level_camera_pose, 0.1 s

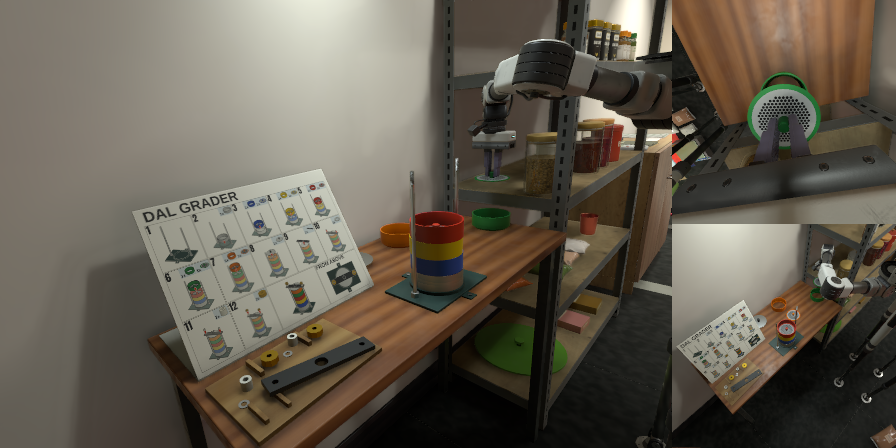R 455 236 1135, 0 100 -1, -67 0 74, 15. Base. Camera 407, -3 30 95, 100 9 0
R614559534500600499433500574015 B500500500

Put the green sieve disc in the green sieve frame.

R614572534500600500433500574000
